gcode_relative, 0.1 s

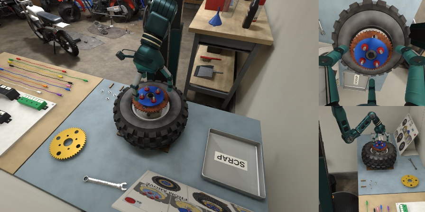R 422 56 242, 0 0 -100, -90 43 0, 127, tips 0 -73 153, 62 36 153, -62 36 153. Base. Camera 811 174 615, -63 -13 -77, -22 98 1

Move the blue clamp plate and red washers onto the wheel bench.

G91 G1 X0.1 Y-0.3 Z-8.7 A0.0 B0.0 C0.0 S127.7
